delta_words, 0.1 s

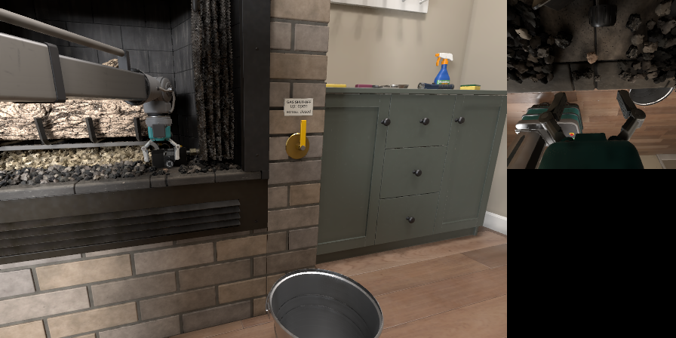R -264 147 737, 1 100 0, 96 0 29, 70. Camera 742, 0 23 97, 100 0 0

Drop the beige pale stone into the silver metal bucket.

R left 3 away 15 tipaway 0 close 35
